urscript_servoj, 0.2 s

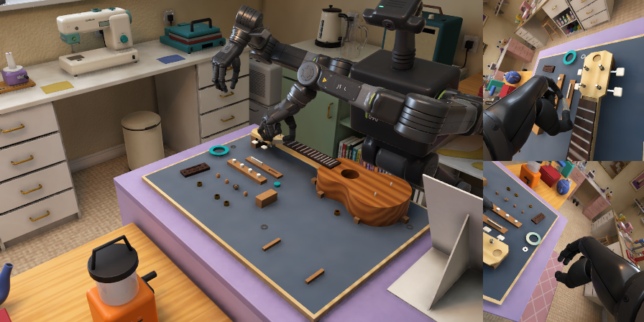R joints 125 82 -77 114 -91 92 -148, 423 -386 179, 0 0 -100, 100 0 0, 20, tips 15 29 125, 24 64 126, 6 64 125, -10 40 66, -21 39 60. L joints 116 7 -87 96 79 -73 44, 455 -119 90, 3 13 -99, -69 72 7, 16, tips 17 -25 107, 18 -67 108, 6 -45 63, -10 -43 56, -22 -42 51. Torso joints 165. Base. Camera 1246 668 686, -55 -66 -51, -77 64 -1
servoj([2.1747, 1.4235, -1.3354, 1.9960, -1.5939, 1.5971, -2.5778]) # right
rq_move(202) # right
set_thumb([0.015, 0.029, 0.125]) # right
set_index([0.024, 0.064, 0.126]) # right
set_middle([0.006, 0.064, 0.125]) # right
set_ring([-0.010, 0.040, 0.066]) # right
set_little([-0.021, 0.039, 0.060]) # right
servoj([2.0327, 0.1302, -1.5145, 1.6764, 1.3826, -1.2807, 0.7736]) # left
rq_move(213) # left
set_thumb([0.017, -0.025, 0.107]) # left
set_index([0.018, -0.067, 0.108]) # left
set_middle([0.006, -0.045, 0.063]) # left
set_ring([-0.010, -0.043, 0.056]) # left
set_little([-0.022, -0.042, 0.051]) # left
set_torso([0.165])
set_base([0.000, 0.000, 0.0000])

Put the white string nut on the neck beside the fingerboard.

servoj([2.1747, 1.4225, -1.3352, 1.9961, -1.5941, 1.5972, -2.5766]) # right
rq_move(203) # right
set_little([-0.021, 0.039, 0.059]) # right
servoj([2.1253, -0.0297, -1.5517, 1.6259, 1.3740, -1.5079, 1.1977]) # left
rq_move(253) # left
set_thumb([0.018, -0.036, 0.102]) # left
set_index([0.019, -0.056, 0.103]) # left
set_middle([0.007, -0.045, 0.063]) # left
set_little([-0.021, -0.041, 0.052]) # left
set_base([0.000, 0.000, 0.0001])
